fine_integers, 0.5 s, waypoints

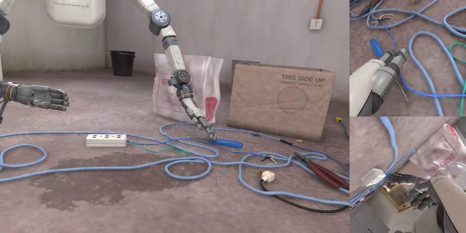R 391 -25 122, 74 67 3, -64 72 -28, 50, tips 15 14 124, 21 79 125, 4 79 125, -12 80 122, -27 82 109. L 404 433 19, 12 -28 -95, -67 -73 13, 30, tips 55 -104 75, 27 -144 97, 5 -154 102, -19 -145 97, -40 -123 85. Camera 1246 157 329, -93 25 -26, 24 97 7
39089,-2540,12234,-7581,13541,3621,4997,1475,1419,12449,2098,7890,12511,406,7940,12479,-1241,8014,12170,-2738,8180,10881,40409,43250,1920,27118,-10266,3159,2977,5534,-10378,7479,2678,-14353,9662,525,-15356,10224,-1871,-14524,9677,-3986,-12284,8525

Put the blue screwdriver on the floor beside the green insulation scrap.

39078,-2563,12218,-7585,13545,3620,4988,1477,1402,12471,2095,7910,12513,408,7959,12484,-1244,7995,12167,-2737,8184,10879,39307,42107,3365,26758,-10277,2997,3170,5541,-10423,7507,2687,-14365,9648,-419,-15592,9501,-1269,-14212,9993,-4022,-12235,8569
